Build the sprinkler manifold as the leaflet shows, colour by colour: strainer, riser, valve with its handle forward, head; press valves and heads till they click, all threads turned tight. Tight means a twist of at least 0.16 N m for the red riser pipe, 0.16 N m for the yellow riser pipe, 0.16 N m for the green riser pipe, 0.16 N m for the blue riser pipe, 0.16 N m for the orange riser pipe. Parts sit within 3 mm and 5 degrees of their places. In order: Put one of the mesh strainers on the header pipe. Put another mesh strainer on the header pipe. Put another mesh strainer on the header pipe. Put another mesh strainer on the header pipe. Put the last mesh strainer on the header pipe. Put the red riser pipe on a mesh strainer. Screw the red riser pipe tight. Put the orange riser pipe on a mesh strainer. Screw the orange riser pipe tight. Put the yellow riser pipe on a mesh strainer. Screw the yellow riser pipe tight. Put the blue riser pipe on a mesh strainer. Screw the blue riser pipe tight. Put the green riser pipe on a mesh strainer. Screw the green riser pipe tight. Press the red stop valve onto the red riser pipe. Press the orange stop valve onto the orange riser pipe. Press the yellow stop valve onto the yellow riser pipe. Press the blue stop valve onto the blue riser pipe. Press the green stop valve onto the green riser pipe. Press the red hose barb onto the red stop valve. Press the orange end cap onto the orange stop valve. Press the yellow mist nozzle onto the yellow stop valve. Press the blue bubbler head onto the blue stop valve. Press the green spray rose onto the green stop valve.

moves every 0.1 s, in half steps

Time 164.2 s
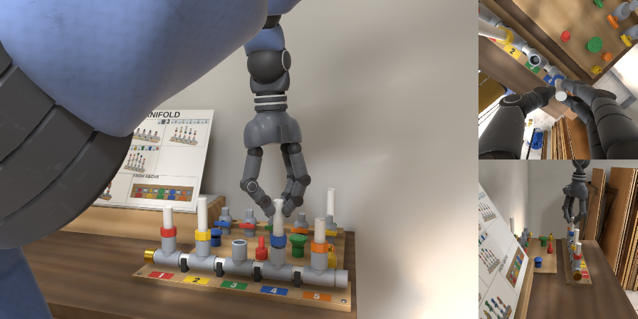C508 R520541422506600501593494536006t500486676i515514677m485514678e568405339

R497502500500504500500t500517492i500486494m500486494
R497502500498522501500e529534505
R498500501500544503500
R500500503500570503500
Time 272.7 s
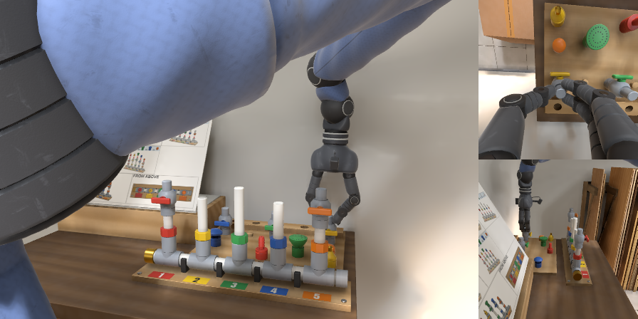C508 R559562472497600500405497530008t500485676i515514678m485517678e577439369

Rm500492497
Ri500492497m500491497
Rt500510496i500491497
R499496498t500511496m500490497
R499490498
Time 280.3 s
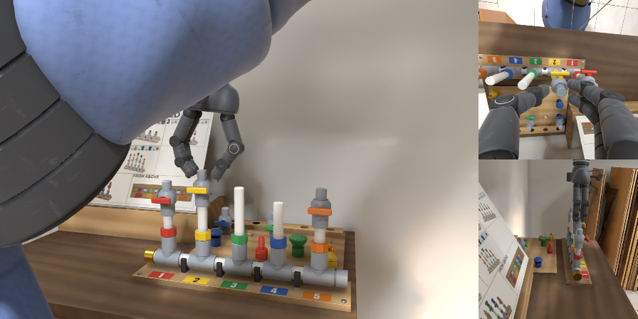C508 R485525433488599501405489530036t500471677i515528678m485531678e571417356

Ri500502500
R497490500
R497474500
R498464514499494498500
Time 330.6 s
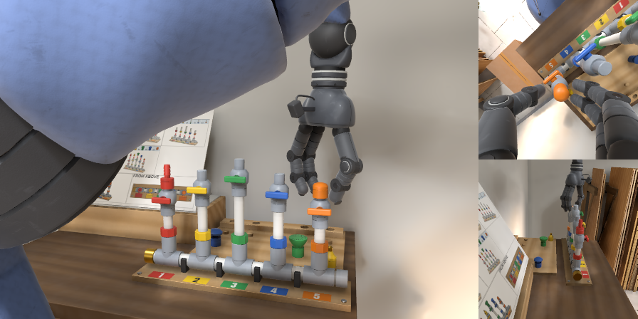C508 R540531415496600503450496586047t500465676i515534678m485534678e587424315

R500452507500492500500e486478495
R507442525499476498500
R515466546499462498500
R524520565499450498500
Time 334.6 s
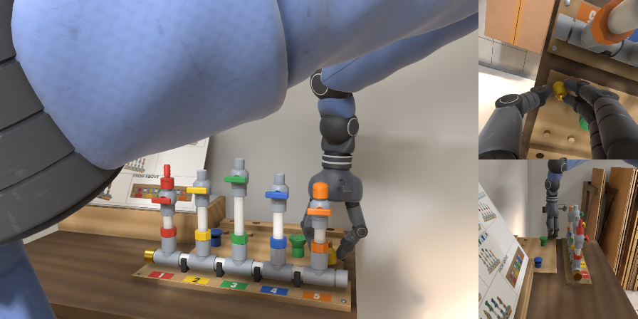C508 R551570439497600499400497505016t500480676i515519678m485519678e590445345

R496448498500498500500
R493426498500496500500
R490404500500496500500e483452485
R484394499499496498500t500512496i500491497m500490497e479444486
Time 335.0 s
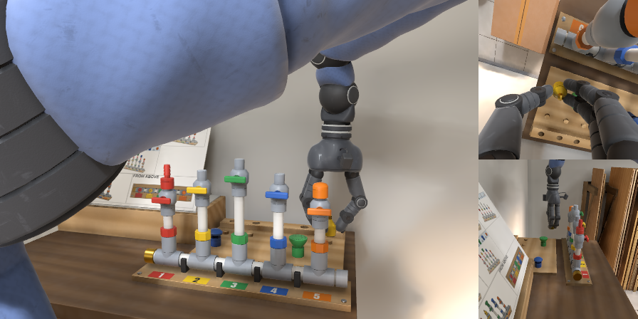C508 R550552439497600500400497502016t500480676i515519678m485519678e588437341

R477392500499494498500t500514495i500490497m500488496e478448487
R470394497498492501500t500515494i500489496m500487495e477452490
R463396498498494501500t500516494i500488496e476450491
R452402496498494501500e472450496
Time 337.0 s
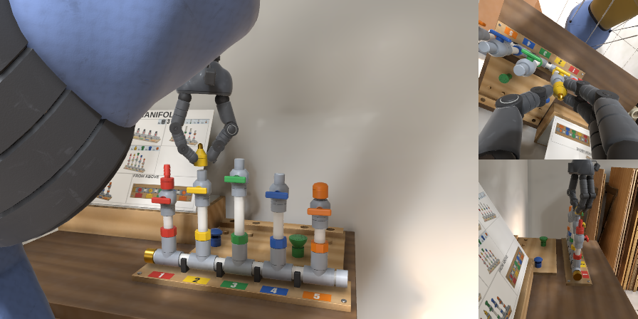C508 R484517433495600498402495483016t500480676i515519678m485519678e558401355

R497500500
hold
hold
hold
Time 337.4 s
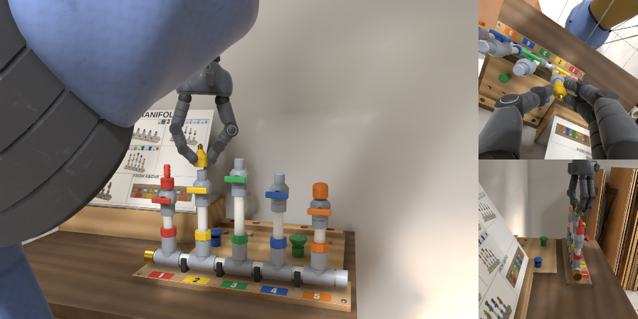C508 R484517434495600498402495483016t500480676i515519678m485519678e558402355

R499502498502500499500
R499506498
R499508498502500499500
R499508498
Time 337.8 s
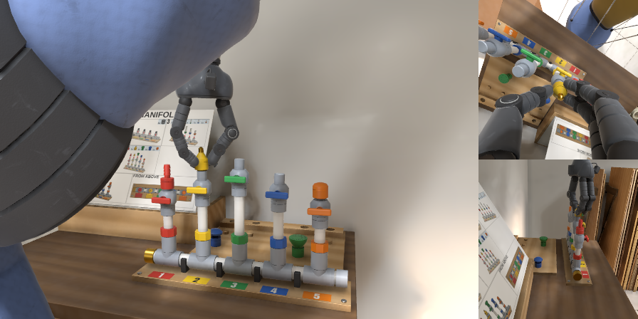C508 R484519433496600499402496483016t500480676i515519678m485519678e559402355

R497510500
R497510500
R497506500
Rt500512496i500491497m500488496
Rt500514495i500489497
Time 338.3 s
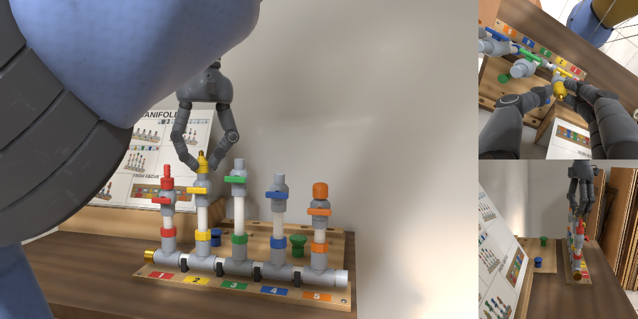C508 R484520433496600499402496483016t500480676i515518678m485519678e559403356

Rt500515494i500488496m500486495
Rt500519492i500485495m500483494
R499504498t500531484i500476489m500474488
R499506498t500538478i500470485m500468484
R500510500t500538478i500470485m500467484
R500514500i500470486
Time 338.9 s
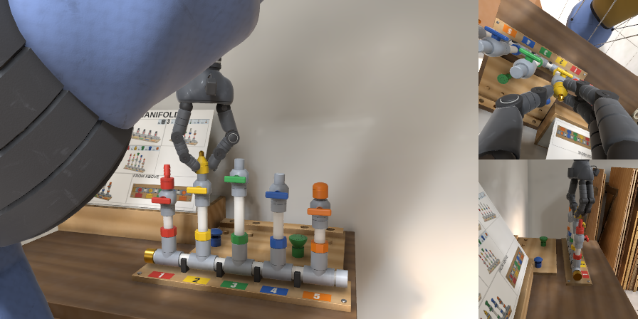C508 R485521434496600499402496483014t500481676i515518677m485519678e560404356

R502516499
R502516499e502504503
R500518500e502506506
R499522498
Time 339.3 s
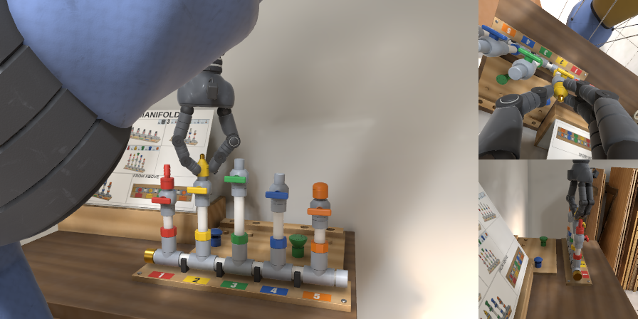C508 R485523434495600499402495483013t500482675i515517677m485519678e560404356

R499526498
R499528498
hold
hold
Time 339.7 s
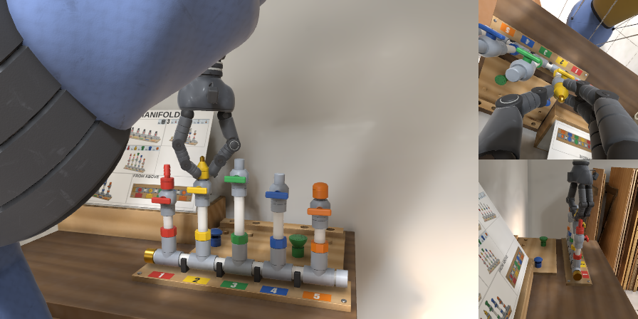C508 R485525434495600499402495483013t500483675i515517677m485519678e561405357

hold
R499510498
R499504498
R497496500
R497490500
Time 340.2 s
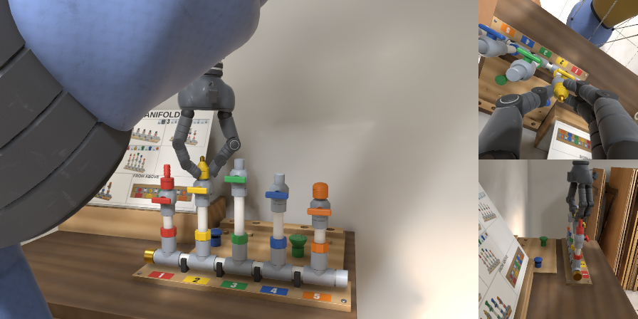C508 R485524434495600499402495483013t500483675i515518677m485519678e561405357

hold
R497492500
hold
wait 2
Rt500520492i500484494m500483494
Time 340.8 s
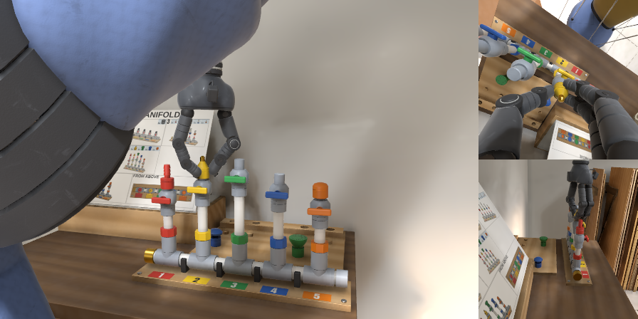C508 R485524434496600499402496483013t500482675i515518677m485519678e560405357

Rt500499500i500499500m500499500
Rt500499500i500501500m500501500
Rt500498499i500502499m500502499
Rt500498499i500503499m500503499
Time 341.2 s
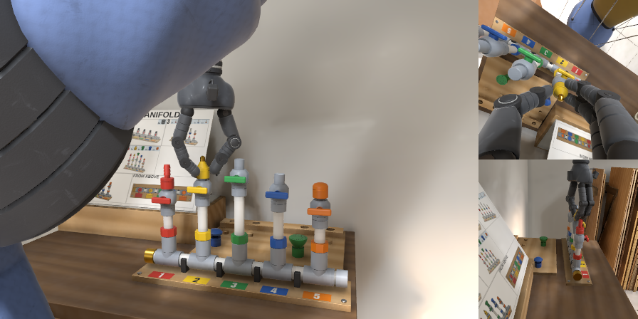C508 R485523434496600499402496483020t500479675i515521678m485523679e560405357

R497496500t500492500i500508499m500507499
Rt500484501i500516500m500515499
Rt500487501i500514500m500512500
Ri500507501m500506500
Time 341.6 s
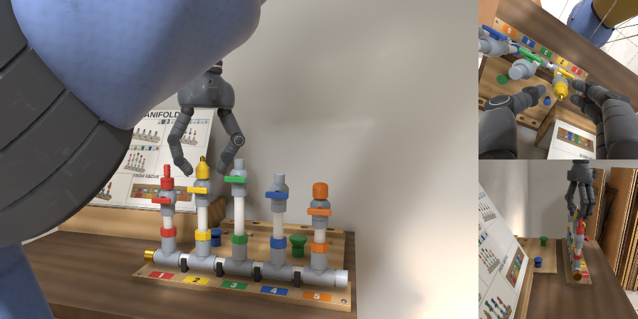C508 R485523434496600499402496483047t500465676i515535678m485535678e560404357

hold
R498488497
R497472500
R497448502e489476478
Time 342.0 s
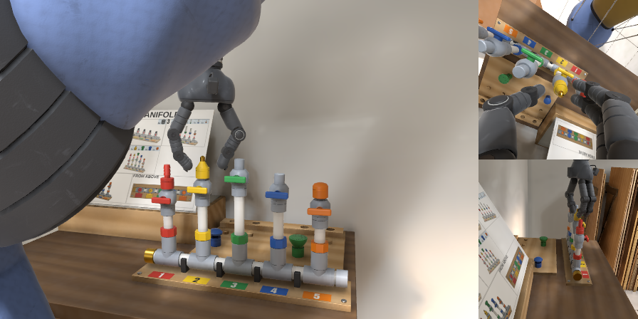C508 R485519434496600499402495483048t500464676i515535678m485535678e560403355

R496424505e480464470
R497438525
R498490557499502498500
R499540578
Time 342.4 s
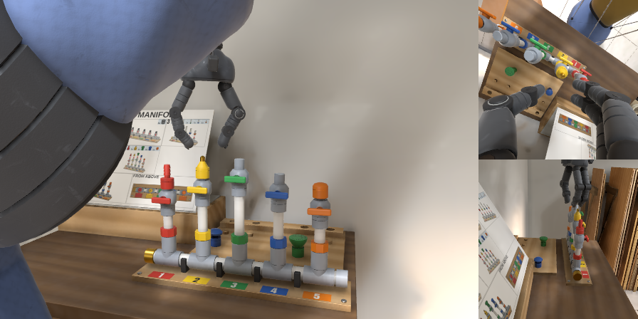C508 R485512442496600498401496484048t500464676i515535678m485535678e555399356

R501566577e486534574
R501574567502502499500e491538567
R499576561e494544568
R499578558502504499500e494548568
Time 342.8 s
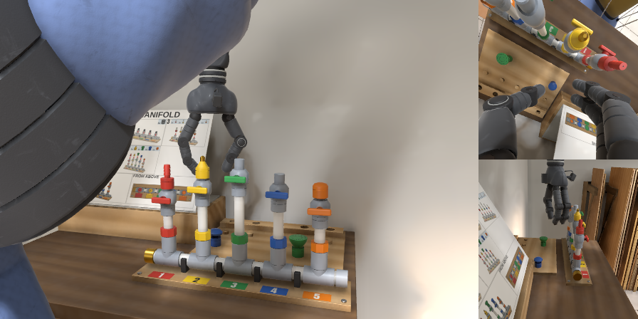C508 R487528458496600498401496485048t500464676i515535678m485535678e551406372

R498582557e494552568
R498588554e496554564
R498590547503502498500e496558561
R498588534e502558552
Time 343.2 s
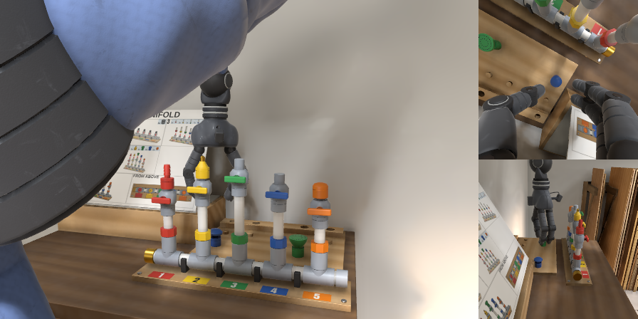C508 R487548469497600498401497487048t500464676i515535678m485535678e549417387

R499580521503502500500e503552540
R499562508
R498540501
R496522498
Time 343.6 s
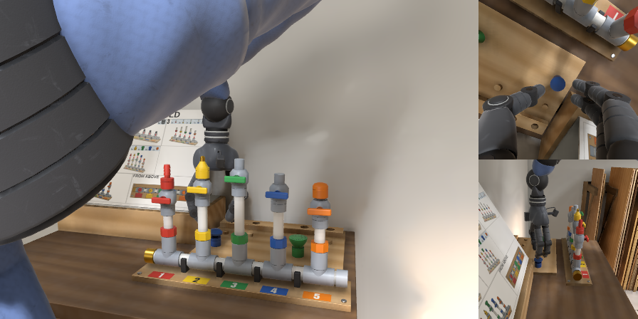C508 R487560471497600498401497488048t500464676i515535678m485535678e550426393

R497512500
R497506500
hold
hold
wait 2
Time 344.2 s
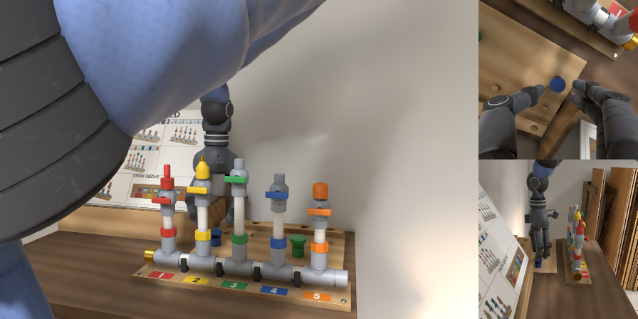C508 R487562471497600499401497488048t500464676i515535678m485535678e550427394

hold
R498518501t500504501i500494500m500495500
R501536502
R501544502t500504500i500494500m500495500
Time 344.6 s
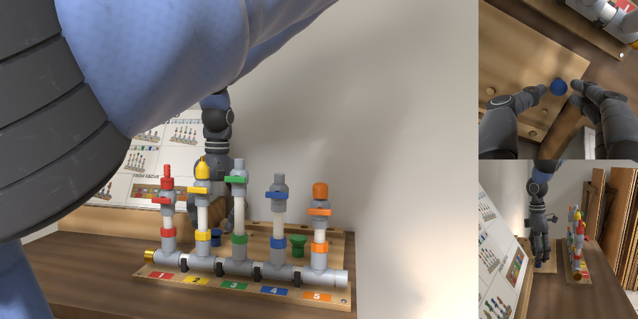C508 R488567472497600499401497488041t500467677i515530678m485531678e551430395

R500540500t500505500i500494500m500495500e499522516
R498530497t500506500i500494500m500495500e500518513
R496518498i500494500m500495500
Rt500505500i500494500m500495500
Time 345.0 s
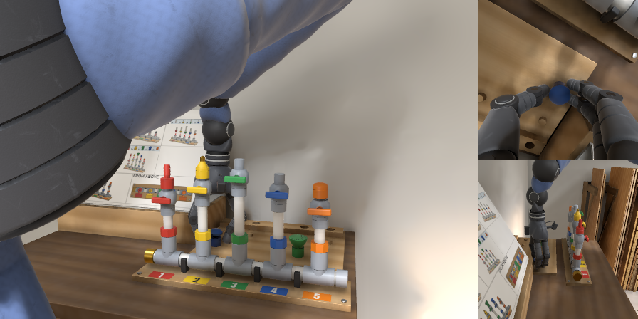C508 R488574471497600499401497488028t500473677i515524678m485526678e551434398

Rt500505500i500494500m500495500
R497500500t500505500i500494500m500495500
Rt500505500i500494500m500495500
Rt500501500i500499500m500495501
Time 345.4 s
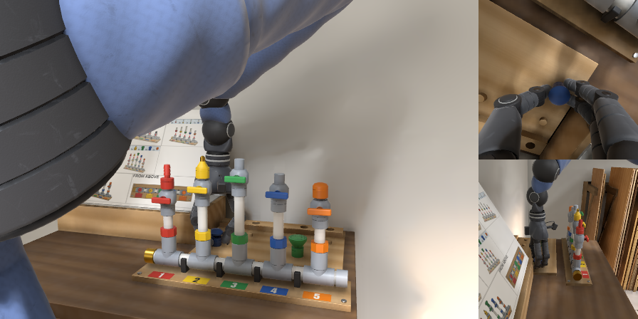C508 R488574471497600499401497488019t500477677i515519679m485520678e551434398

Rm500495500
Ri500500499m500498500
Rt500508497i500493497m500497498
Rt500514495i500488496m500493496
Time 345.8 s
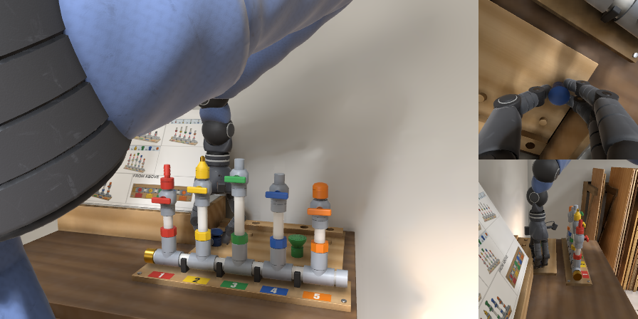C508 R488574471497600499401497488017t500478677i515518678m485518678e551434398

Rt500518493i500486495m500489495
hold
Rt500516494m500490497
hold
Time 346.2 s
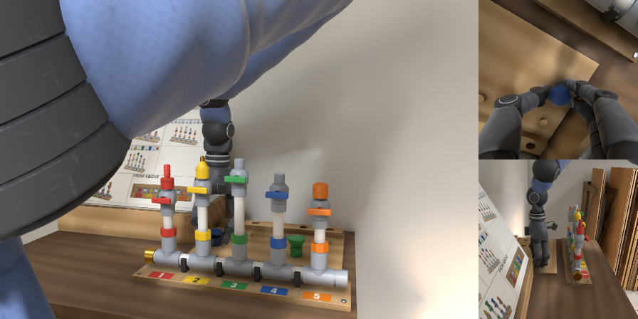C508 R488574471497600499401497488015t500479676i515517678m485517677e551434398

R497494500
R497486500
R499474498500498500500
R499460498
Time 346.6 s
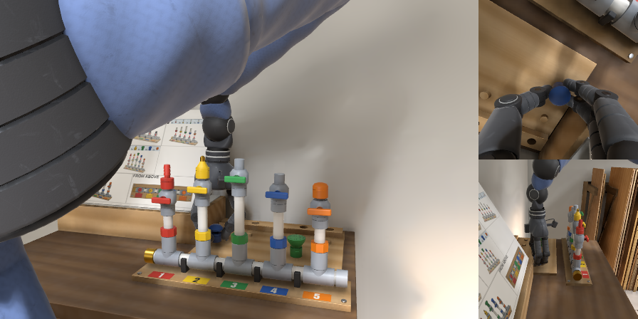C508 R488570471497600499401497487015t500479676i515517678m485517677e551433397

R499440496500496500500
R503422490500494500500e497454470
R509410483499494498500e499444458
R515404476499494498500e504444449
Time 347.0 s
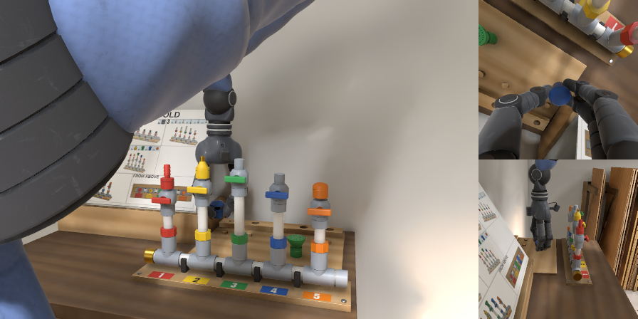C508 R490553469497600499402497483015t500479676i515517678m485517677e551423390

R521406469498492501500e512450440
R525410461498490501500e517452437
R530414454498490501500e519456433
R532418450497490500500e518458428
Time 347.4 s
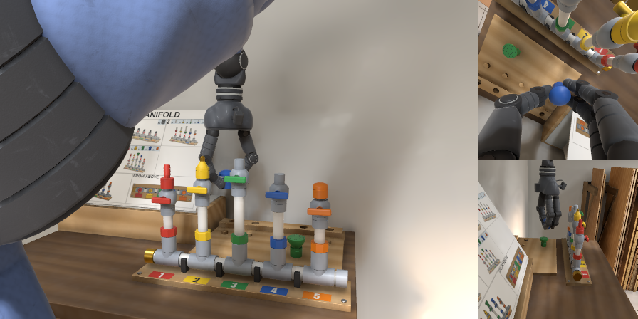C508 R496533459496600499403496476015t500479676i515517678m485517677e555411374

R536424445497490500500e519462425
R540426440499492498500e522466420
R542432436497492500500e523470417
R543434437497490500500e521474419
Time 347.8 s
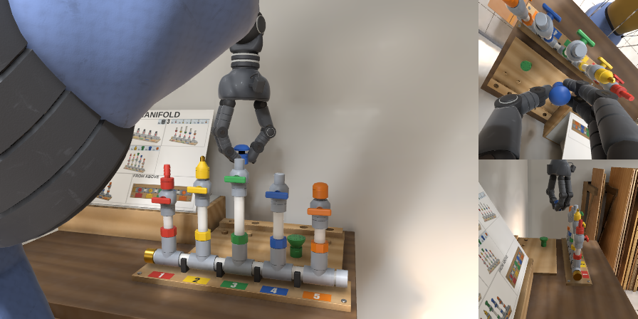C508 R505518446496600498405496469015t500479676i515517678m485517677e559403355

R544436436497490500500e521478416
R545440433497490500500e519480413
R547454426497492500500e522488413
R550472424497494500500e529498415
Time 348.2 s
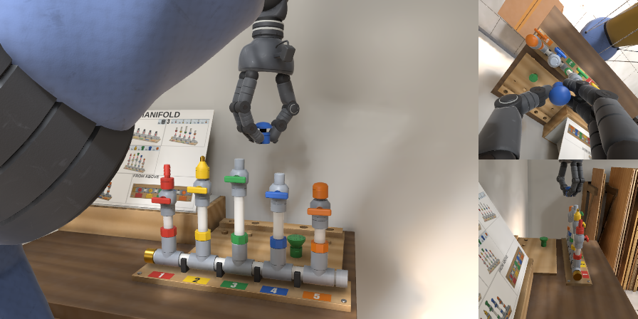C508 R516506430496600498407495463015t500479676i515517678m485517677e564398335

R543504437497494500500e531512439
R527540462499494498500e529526475
R511550484499496498500e523526500
R501536494
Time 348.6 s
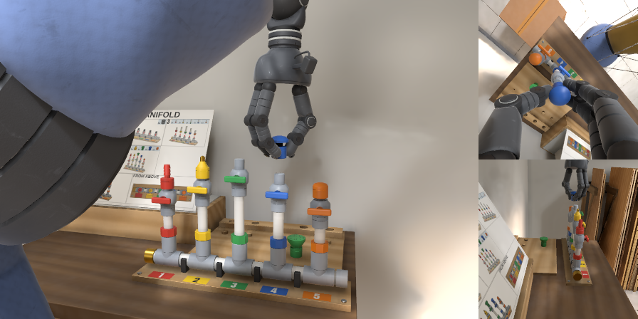C508 R522514423496600497409495459015t500479676i515517678m485517677e569402327

R496520498
R496510498
R498504497
hold
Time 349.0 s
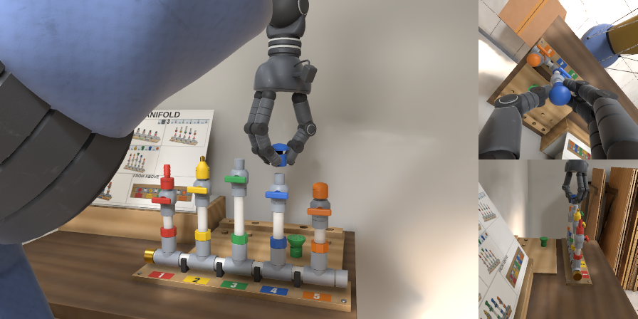C508 R522517422496600497409495459015t500479676i515517678m485517677e571404328

R497498500
hold
hold
hold
R497506500498500501500
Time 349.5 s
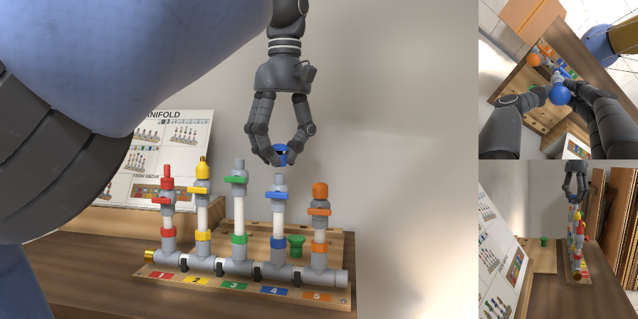C508 R522517422496600497409495459015t500479676i515517678m485517677e571404328

R497514500
R498516501
R497512500499500498500
R496508498
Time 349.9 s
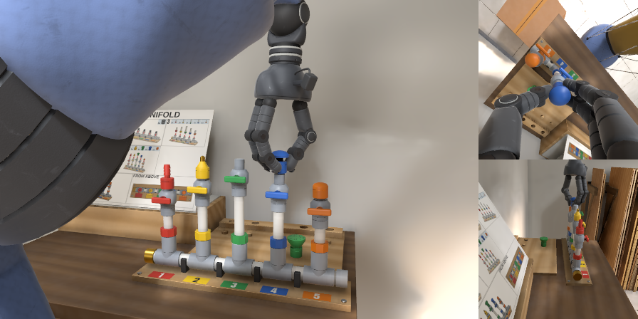C508 R522520423496600496409494459015t500479676i515517678m485517677e572405330

R496508498
R497506500
R497502500
hold
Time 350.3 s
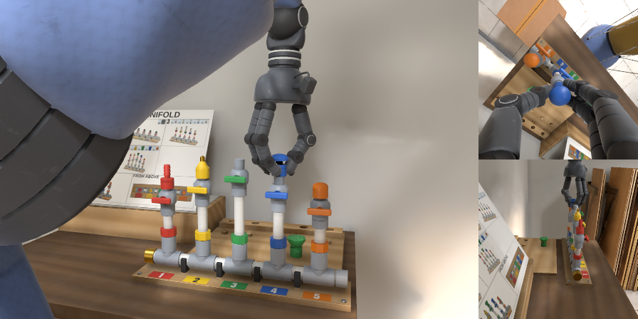C508 R522522423496600496409494459015t500479676i515517678m485517677e572406331

hold
Rt500525489i500479492m500482492
R497504500t500537480i500469486m500472486
R497508500t500538478i500468484m500471485
R497512500i500467484
R497514500t500537479e504508502
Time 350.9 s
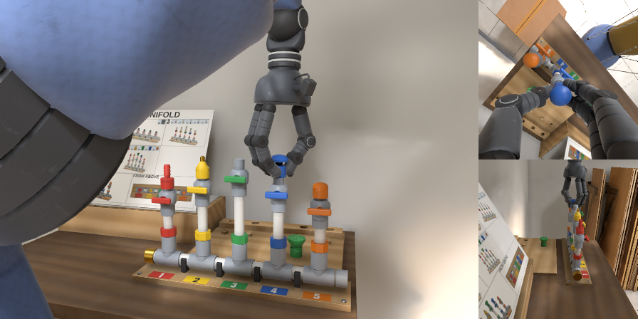C508 R522523423496600496409494459013t500481675i515517678m485516677e572407331

R497516500e504508502
R497516500e508510504
R497520500e512514506
R497524500e512516506
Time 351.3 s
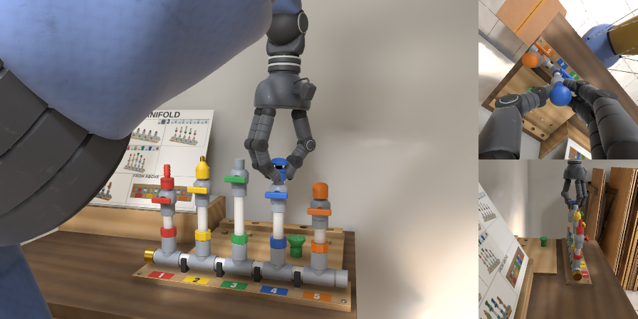C508 R522524423496600496409494459013t500481675i515518678m485516676e572407332

R497526500e511516504
R496518498e508512501
Re510512503
hold
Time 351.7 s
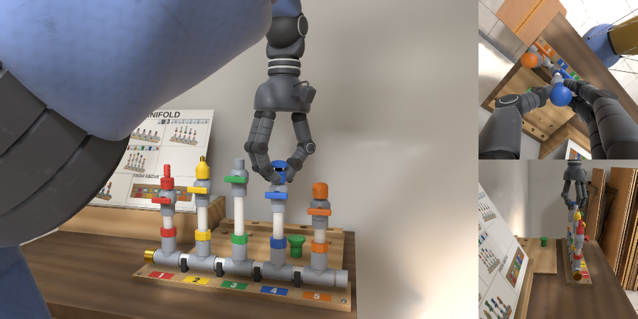C508 R522525423496600496409494459012t500482675i515518678m485515676e573407332

hold
R497512500
R497504500
R497496500
R496490498
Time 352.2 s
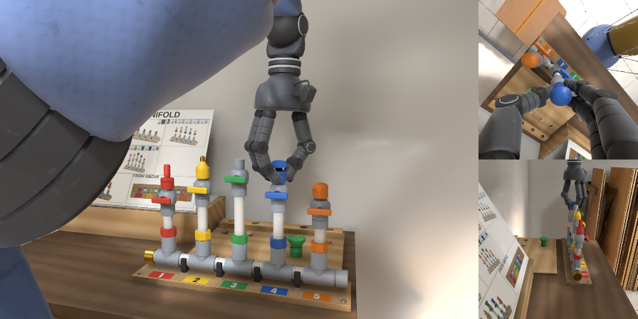C508 R522525423496600495409494459013t500482675i515518678m485516676e572407332

R496490498
hold
hold
hold
hold
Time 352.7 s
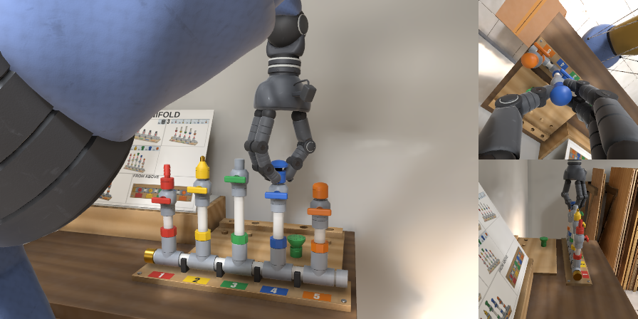C508 R522525423496600495409494459013t500482675i515518678m485516677e573407332

Rt500520491i500482493m500485494
Rt500499500i500499500m500499500
Rt500499500i500501500m500501500
Rt500498500i500502500m500502500
Rt500498499i500503499m500503499
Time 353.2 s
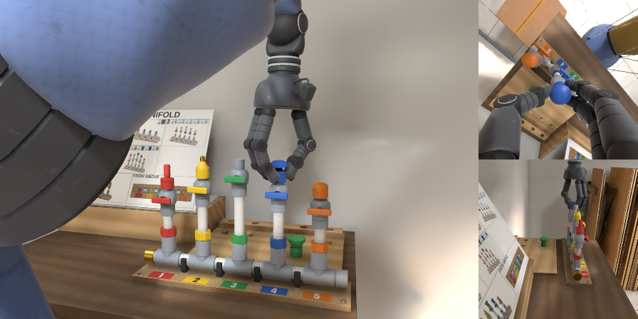C508 R521524423496600496409494459019t500478676i515521679m485519678e572407332

Rt500492500i500509499m500509500
Rt500481501i500519499m500520500
Rt500484501
R497498500t500491501i500509500m500511501
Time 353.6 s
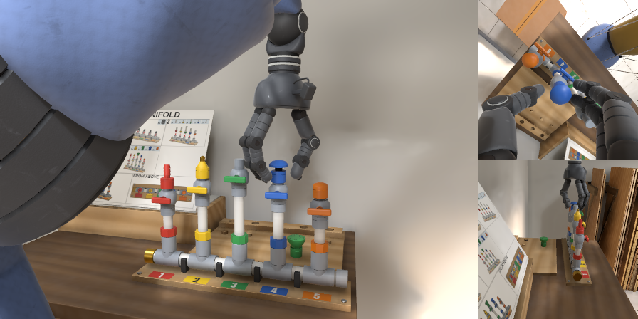C508 R522524423496600496409494459053t500462676i515538678m485536678e572407331

hold
R497488500
R497470500e495490486
R498448504500502500500e488480484
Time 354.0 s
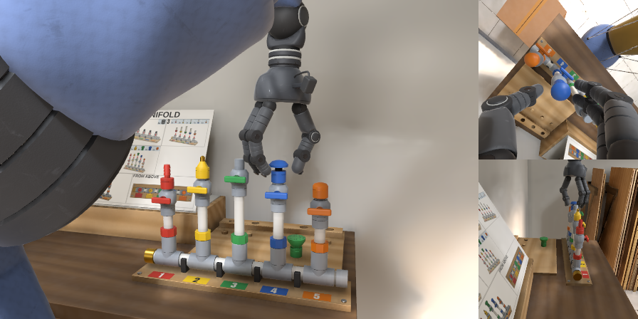C508 R522520423496600496409494459055t500461677i515539678m485538678e571406330

R501426512500508500500e481472485
R512436536502516499500e481478505
R526474568502522499500e486498538
R537514585499528498500e494516562
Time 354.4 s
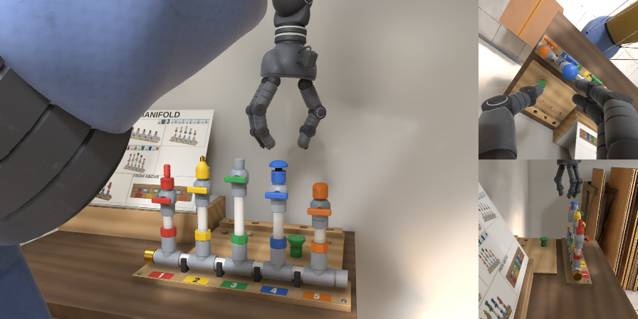C508 R526510434495600497404494472055t500461677i515539678m485538678e567401332

R538536587500532497500e501528567
R530554573502534499500e512536562
R524568555503536498500e518546554
R517580539503536498500e525554546
